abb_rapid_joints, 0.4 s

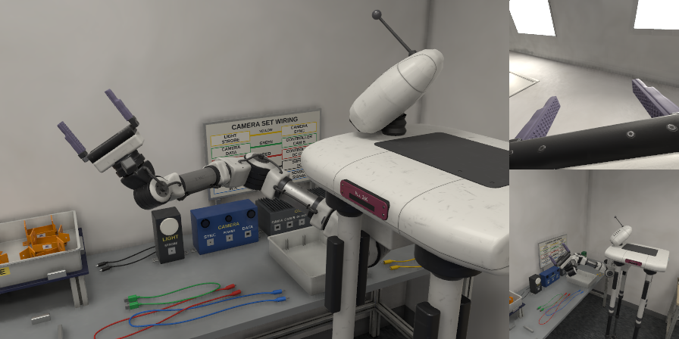R joints -27 111 -83 92 -42 -66 36, 400 614 658, 18 49 85, -21 -83 52, 110. Torso joints 599. Base. Camera -610 669 838, 87 -37 -32, -40 -91 -3
MoveAbsJ [-27.3,111.5,-82.6,91.8,-41.6,-65.5,36.1], vmax, fine, tool0;
g_MoveTo 110.0;
Set_torso [599.2];
Set_base [0.0,0.0,0.0];

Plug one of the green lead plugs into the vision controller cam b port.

MoveAbsJ [-30.3,114.0,-86.5,88.7,-40.0,-82.8,37.0], vmax, fine, tool0;
Set_base [-0.2,-0.1,0.0];
